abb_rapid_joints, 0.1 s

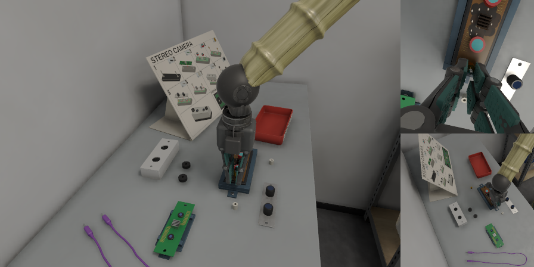R joints 137 2 22 95 -23 -47 112, 775 -46 57, 0 0 -100, -99 -17 0, 11. Torso joints 486. Camera 609 433 498, 40 -74 -54, -89 -45 -5
MoveAbsJ [137.2,2.2,22.3,95.4,-23.4,-46.7,112.0], vmax, fine, tool0;
g_MoveTo 11.4;
Set_torso [485.8];

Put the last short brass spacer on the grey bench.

MoveAbsJ [138.7,3.2,23.3,94.9,-23.5,-49.4,112.1], vmax, fine, tool0;
g_MoveTo 7.7;
